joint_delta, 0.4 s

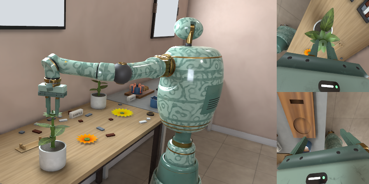R joints 64 0 67 90 68 141 108, 405 -537 986, 0 0 -100, -87 -49 0, 110. L joints 95 104 -87 63 126 -114 -53, 202 763 1072, -1 0 -100, 77 64 0, 26. Torso joints 384. Base. Camera -810 1314 1508, 65 -71 -28, -71 -70 9

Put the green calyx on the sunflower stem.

L498500481500496527486494 B500500500
